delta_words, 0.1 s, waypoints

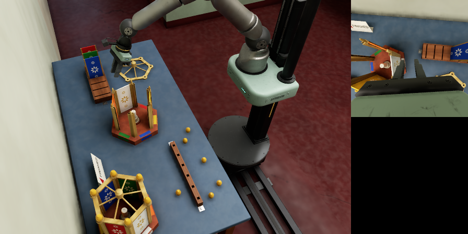R -279 970 1086, -37 90 -23, -53 0 85, 26. Camera 1202, 0 76 64, 100 0 0

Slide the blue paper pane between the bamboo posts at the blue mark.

R left 37 down 5 away 54 ccw 2
